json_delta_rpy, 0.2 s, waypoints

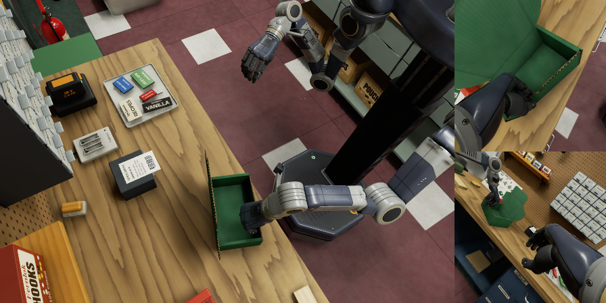R 371 -303 1062, 42 20 -88, 80 38 47, 26, tips 15 26 125, 21 68 126, 4 67 125, -12 68 122, -28 70 109. L 597 88 927, -21 14 -97, -83 50 25, 0, tips 14 -41 124, 18 -54 125, 4 -53 125, -13 -48 120, -27 -51 109. Base. Camera 859 267 1899, -27 -39 -88, -87 50 5

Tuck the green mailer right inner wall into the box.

{"right": {"position": {"x": 0.1, "y": -0.2, "z": -0.4}, "thumb": {"thumb_x": 0.3, "thumb_y": 0.2, "thumb_z": -0.5}, "middle": {"middle_x": 0.0, "middle_y": 0.1, "middle_z": 0.0}, "ring": {"ring_x": 0.2, "ring_y": 0.0, "ring_z": 0.0}, "little": {"little_x": -0.1, "little_y": 0.1, "little_z": 0.0}}, "left": {"position": {"x": -9.3, "y": -23.5, "z": -1.6}, "rotation": {"roll": 0.0, "pitch": 0.8, "yaw": 8.5}, "thumb": {"thumb_x": 0.4, "thumb_y": -26.2, "thumb_z": -12.1}, "index": {"index_x": 0.9, "index_y": 17.4, "index_z": -7.2}, "middle": {"middle_x": 0.3, "middle_y": 2.8, "middle_z": -1.1}, "ring": {"ring_x": 1.5, "ring_y": 3.8, "ring_z": -1.2}, "little": {"little_x": 0.2, "little_y": -0.4, "little_z": 0.0}}, "base": {"forward": 0.0, "left": -0.1, "turn_left": 0.0}}
